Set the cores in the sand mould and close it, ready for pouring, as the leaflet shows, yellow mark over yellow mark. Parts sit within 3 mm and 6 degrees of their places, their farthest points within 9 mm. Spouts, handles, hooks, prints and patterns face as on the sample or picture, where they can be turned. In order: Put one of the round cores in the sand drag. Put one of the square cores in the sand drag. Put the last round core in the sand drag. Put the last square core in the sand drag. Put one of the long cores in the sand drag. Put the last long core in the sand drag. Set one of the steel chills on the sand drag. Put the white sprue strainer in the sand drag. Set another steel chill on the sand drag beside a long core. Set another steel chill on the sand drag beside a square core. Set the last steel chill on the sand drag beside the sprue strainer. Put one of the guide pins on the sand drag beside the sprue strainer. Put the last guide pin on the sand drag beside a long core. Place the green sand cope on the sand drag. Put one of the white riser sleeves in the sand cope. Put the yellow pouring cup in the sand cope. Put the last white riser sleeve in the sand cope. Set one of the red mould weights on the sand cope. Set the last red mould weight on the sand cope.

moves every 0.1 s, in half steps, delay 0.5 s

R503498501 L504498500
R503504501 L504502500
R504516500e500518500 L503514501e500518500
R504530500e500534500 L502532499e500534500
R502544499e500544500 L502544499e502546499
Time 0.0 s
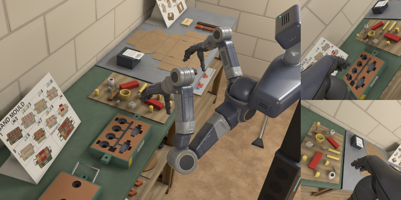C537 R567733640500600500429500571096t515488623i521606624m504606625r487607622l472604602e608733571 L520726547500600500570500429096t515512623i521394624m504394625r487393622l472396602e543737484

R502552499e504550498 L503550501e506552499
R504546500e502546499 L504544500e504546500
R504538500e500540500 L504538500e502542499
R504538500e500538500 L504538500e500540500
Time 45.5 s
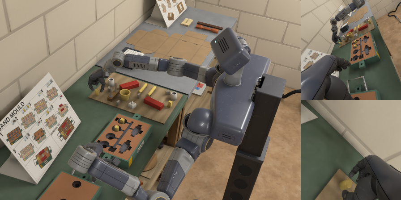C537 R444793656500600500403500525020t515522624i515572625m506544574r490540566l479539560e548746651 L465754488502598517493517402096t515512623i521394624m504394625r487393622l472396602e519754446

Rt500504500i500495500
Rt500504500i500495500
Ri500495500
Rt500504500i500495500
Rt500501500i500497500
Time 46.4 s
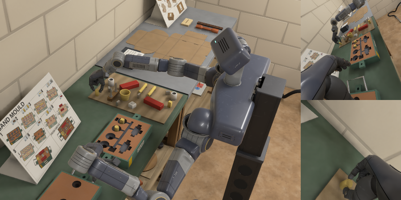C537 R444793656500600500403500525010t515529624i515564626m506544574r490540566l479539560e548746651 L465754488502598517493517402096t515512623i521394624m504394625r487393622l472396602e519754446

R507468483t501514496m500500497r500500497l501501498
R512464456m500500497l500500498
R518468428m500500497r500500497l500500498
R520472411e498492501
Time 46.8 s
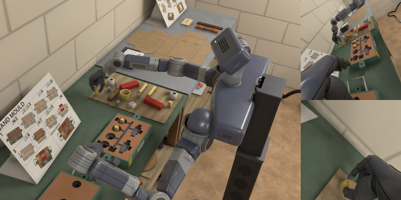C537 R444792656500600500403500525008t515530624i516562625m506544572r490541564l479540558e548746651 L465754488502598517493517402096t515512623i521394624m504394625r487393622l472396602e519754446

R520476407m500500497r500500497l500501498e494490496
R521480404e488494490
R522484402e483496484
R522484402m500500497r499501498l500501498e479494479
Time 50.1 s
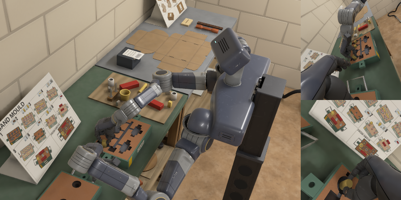C537 R464787553500600501403500525008t515530624i515562625m507545562r490543556l478542551e529744615 L465754488502598517493517402096t515512623i521394624m504394625r487393622l472396602e519754446

hold
hold
Rt502511497i502490497
Rt500504499i500497499
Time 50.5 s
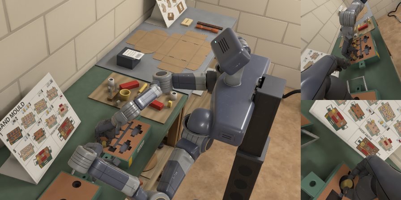C537 R464789553500600501403500525008t515530624i515562625m507545562r490543556l478542551e529745615 L465754488502598517493517402096t515512623i521394624m504394625r487393622l472396602e519754446

Rt500499500i500501500
Rt500498500i500502500
Rt500496500i500503500
Rt500496500i500503500
Ri500503500m500500501r500500501l500500501
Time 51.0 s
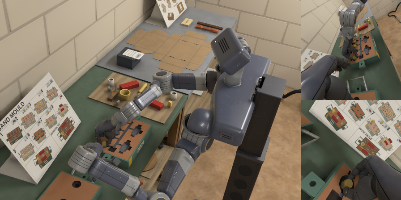C537 R464789553500600501403500525008t515530624i515562625m507545562r490543556l478542551e529745615 L465754488502598517493517402096t515512623i521394624m504394625r487393622l472396602e519754446

Rm500499503r500499502
R503494501i500502500m500499503l500499501
R504478503t500498500r500499502l500499501
R508464507500498500500m500500502l500500502e497480508
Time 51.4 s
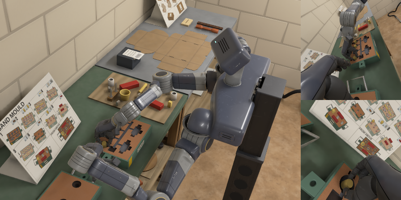C537 R464789553500600501403500525013t515527624i515566625m507545562r490543556l478542551e529745615 L465754488502598517493517402096t515512623i521394624m504394625r487393622l472396602e519754446

R527462527500488500500m500499505r500498503l500500503e506482544
R547468548500478500500i500501500m500500506r500498503l501498505
R561478568498472501500m500500502r500498503l501498503
R570482577498468501500m500500502r500500502l501499503e552510608
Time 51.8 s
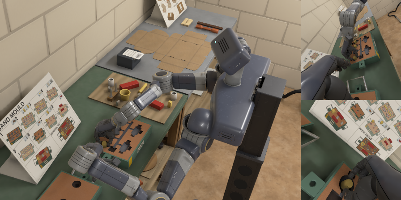C537 R464787553500600501403500525016t515525624i515568625m507544565r490542558l478541553e529744615 L465754488502598517493517402096t515512623i521394624m504394625r487393622l472396602e519754446

R575486579500466500500m500500502r500500502
R574490577501464497500r500500502l500500502
R574492577499464498500m499500502r500500502
R575494579499466498500m499500502e598516588
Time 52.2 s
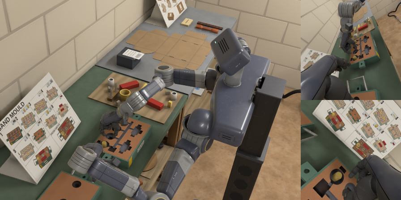C537 R473781562499600501401499511016t515525624i515569625m507544571r490539562l478539557e533743630 L465754488502598517493517402096t515512623i521394624m504394625r487393622l472396602e519754446

R573494580499466498500r500501501e604510578
R573496580500464500500m500500501r500501501e614514566
R573498580500464500500e620518552
R573498580501464497500e620518538
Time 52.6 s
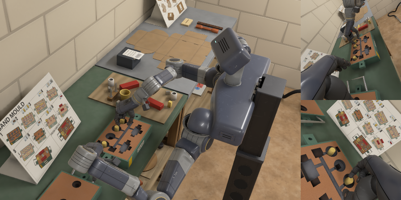C537 R489778580499600500401499484016t515525624i515569625m506543573r490539564l478539559e550747652 L465754488502598517493518402096t515512623i521394624m504394625r487393622l472396602e519754446

R573500580501466497500e620518525
R573500580499466498500e615518511
R573502580499464498500e608518502
R573504582502464499500
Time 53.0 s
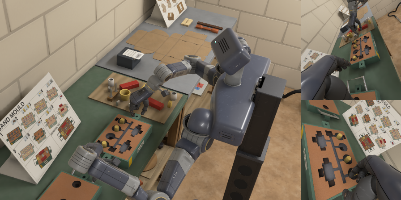C537 R505778597499600500409499458016t515525624i515570625m506543574r490540566l478539560e575750668 L465754488502598517493517402096t515512623i521394624m504394625r487393622l472396602e519754446

R573506582502464499500
R573510580499464498500
R570514577499466498500e561506483
R565518572501470497500
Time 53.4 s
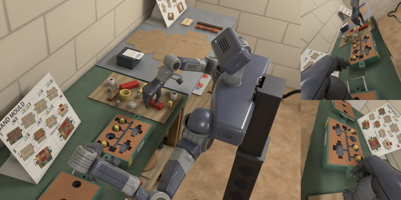C537 R521778614499600500423499436016t515525624i515570625m506543574r490540566l478539560e602754671 L465754488502598517493517402096t515512623i521394624m504394625r487393622l472396602e519754446

R548522552501478497500
R529524530501486497500
R512516514
hold
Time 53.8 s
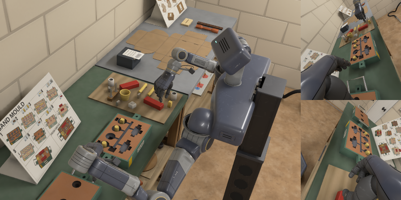C537 R537780632498600499443498418016t515525624i515570625m506543574r490540566l478539560e619758667 L465754488502598517493517402096t515512623i521394624m504394625r487393622l472396602e519754446

hold
R503500501
R503504501
R501520502499498498500
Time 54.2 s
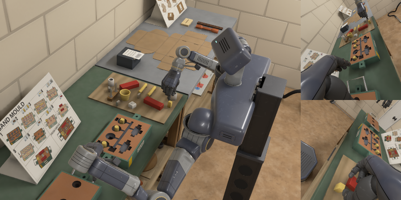C537 R543784639499600500453499412016t515525624i515570625m506543574r490540566l478539560e624760664 L465754488502598517493517402096t515512623i521394624m504394625r487393622l472396602e519754446

R500536500501496497500
R500538500
R500530500
R503516501
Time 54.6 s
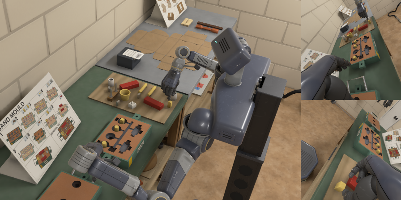C537 R543784640500600500453500412016t515525624i515570625m506543574r490540566l478539560e624760664 L465754488502598517493517402096t515512623i521394624m504394625r487393622l472396602e519754446

hold
R502498499
Rt500503500i499497500
Ri499496500
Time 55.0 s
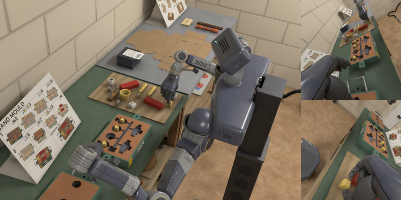C537 R543792640501600500455501411016t515525624i515570625m506543574r490540566l478539560e624763662 L465754488502598517493517402096t515512623i521394624m504394625r487393622l472396602e519754446

Ri500496500
Rt500503501i500495500
Ri500495500
Rt500503500i500495500
Rt500505500i501495500
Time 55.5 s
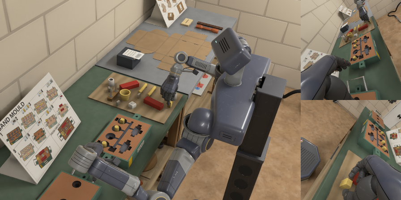C537 R543793640501600500454501411015t515526624i515568625m506543574r490540566l478539560e624764662 L465754488502598517493517402096t515512623i521394624m504394625r487393622l472396602e519754446

Rt500505500i501495500
Rt500502499i500497499
Rt501507497i501492497m500500498r500500499l501500499
Rt501513495i502488495m500500497r500500497l501500497
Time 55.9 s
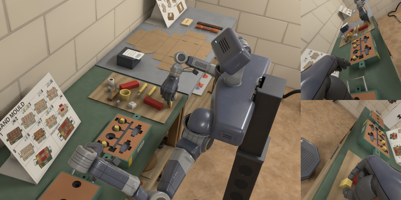C537 R543792640501600500454501411009t515529625i515563625m506543574r490540566l478539560e624764662 L465754488502598517493517402096t515512623i521394624m504394625r487393622l472396602e519754446

Rt501515496i502487496m500500497
R502496499i502488496m500500497r500500497l501500497e502492504
R499478498m500500497r500500497l501500497e496484511
R495458494t502513496i502487495m500500497e484478517
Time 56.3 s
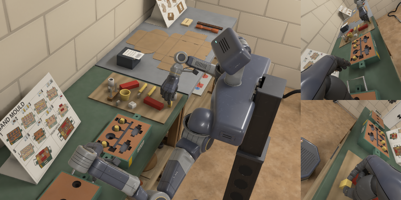C537 R543792640501600500454501411006t515531625i515560626m506543574r490540566l478539560e624764662 L465754488502598517493517402096t515512623i521394624m504394625r487393622l472396602e519754446

R476446474m500500497r500500497l500500498e463474525
R457440454500498500500e438468533
R444450441m500500497r500501497l500501498e422468532
R436462434e417472526
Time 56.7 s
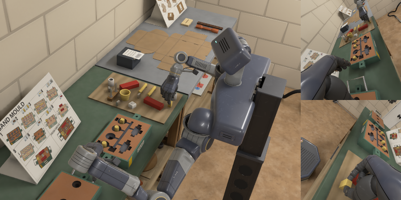C537 R543792640501600500454501411005t515532624i516560625m506544570r490540562l479539556e624762663 L465754488502598517493517402096t515512623i521394624m504394625r487393622l472396602e519754446

R434472430499498503500m500500497r499501498e410474516
R434478430r499501499l500501499e405478507
R432482431e404478501
R431486429498498501500m500501499r500501499l500501499e402478493
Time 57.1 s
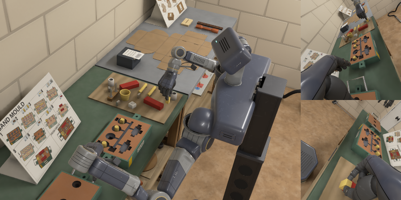C537 R536780633501600501455501411005t515532624i516560625m506544567r491540559l479539554e612755669 L465754488502598517493517402096t515512623i521394624m504394625r487393622l472396602e519754446

R433492429e405480485
R431494429e405480476
R431496429501498502500e409482470
R434498430e411484462
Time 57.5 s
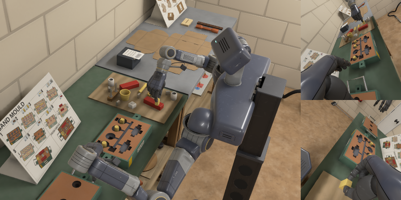C537 R521774617501600500456501410005t515532624i516560625m506544564r490541557l479541552e591749672 L465754488502598517493517402096t515512623i521394624m504394625r487393622l472396602e519754446

R434502430e418486456
R432504431499498503500e422486452
R431506429e426488446
R432510431500498500500e428492437
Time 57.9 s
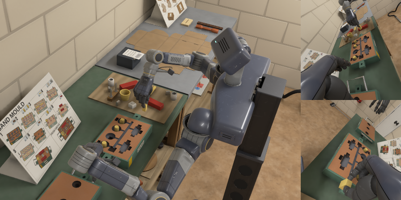C537 R504772601501600500457500410005t515532624i516560625m506545563r490542556l478541551e570745667 L465754488502598517493517402096t515512623i521394624m504394625r487393622l472396602e519754446

R434514435e436496434
R437520437499498503500e445498436
R453528450
R467534465
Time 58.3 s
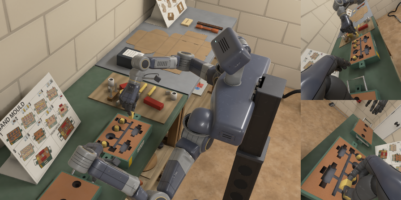C537 R489773585501600500459501409005t515532624i516560625m506545563r490542556l478541551e552741656 L465754488502598517493517402096t515512623i521394624m504394625r487393622l472396602e519754446

R483538484
R496534497
R504520503
hold
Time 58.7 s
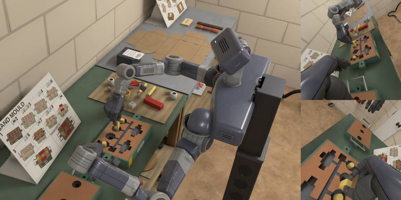C537 R474777570501600500460501408005t515532624i516560625m506545563r490542556l478541551e539741642 L465754488502598517493517402096t515512623i521394624m504394625r487393622l472396602e519754446

hold
hold
R503498501500502500500
R502498499500506500500
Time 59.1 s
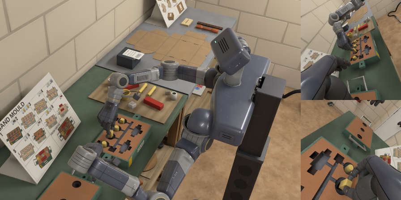C537 R470785566501600500460500408005t515532624i516560625m506545563r490542556l478541551e538744639 L465754488502598517493517402096t515512623i521394624m504394625r487393622l472396602e519754446

R502500499500506500500
R503504501
R503508501
R503508501
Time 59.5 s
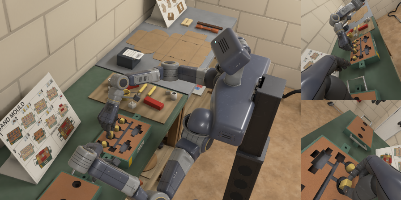C537 R470785566501600500460500408005t515532624i516560625m506545563r490542556l478541551e538744639 L465754488502598517493517402096t515512623i521394624m504394625r487393622l472396602e519754446

R503508501
R503508501
R503508501
R503508501
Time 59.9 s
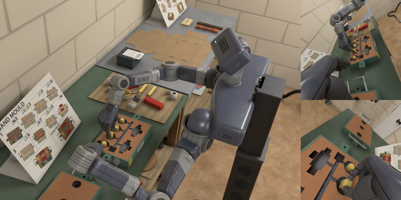C537 R470786566501600500457500410005t515532624i516560625m506545563r490542556l478541551e538745639 L465754488502598517493517402096t515512623i521394624m504394625r487393622l472396602e519754446

R503506501
hold
hold
Rt501510497i501491497r500501500
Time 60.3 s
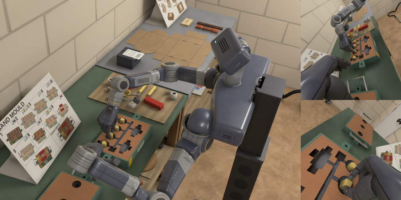C537 R470788566501600500457500410005t515532624i516560625m506545563r490542556l478541551e539746639 L465754488502598517493517402096t515512623i521394624m504394625r487393622l472396602e519754446

Rt500503499i500497499
Rt500499500i500501500r500499500
Rt500498500i500502500r500499500
Rt500497500i500503500
Rt500496500i500504500
Ri499505500m500498503r500500503l500500503
Rm500498505r500499503l500499503
R503496501t500498500i499503500m500499507r500499507l501498506
